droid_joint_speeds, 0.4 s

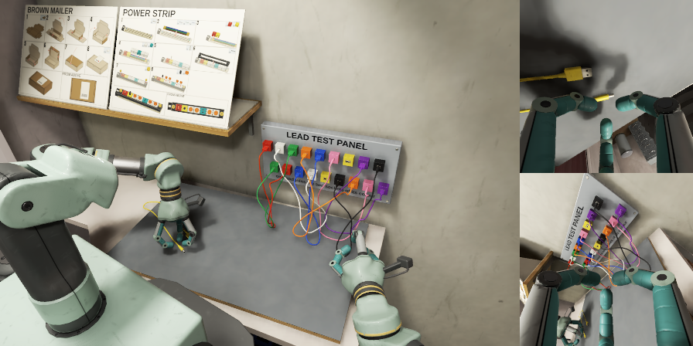R joints 62 64 -86 130 -12 -40 -75, 543 -167 185, 84 53 -12, -10 -7 -99, 19, tips 0 -18 132, 16 8 133, -15 9 132. L joints 93 60 -110 102 -100 90 -70, 409 316 40, -24 -21 -95, 20 -96 17, 30, tips 0 23 133, 19 -12 133, -20 -12 133. Torso joints 326. Base. Camera -52 -350 799, 66 50 -56, 57 -82 -6

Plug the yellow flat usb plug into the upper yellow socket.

[-0.01, 0.00, 0.00, 0.00, -0.01, 0.00, 0.00, 0.86, 0.000, 0.000, 0.000, 0.000, 0.000, 0.000, 0.000, 0.000, 0.000, 0.20, -0.08, -0.17, 0.08, -0.24, -0.05, -0.72, 0.83, 0.000, -0.002, -0.001, -0.005, 0.003, -0.002, 0.003, 0.002, -0.003, 0.003, 0.000, 0.000, 0.000]
